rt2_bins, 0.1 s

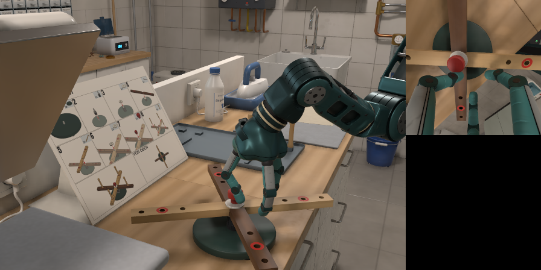R 190 477 102, 0 0 -100, -84 -55 0, 49, tips 0 -30 151, 29 17 152, -29 17 153. Base. Camera -285 1013 481, 72 -61 -33, -64 -77 1

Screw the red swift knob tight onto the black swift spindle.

0 133 130 128 128 128 128 168 128 127 129 128 128 128 128 128 128 128 128 128
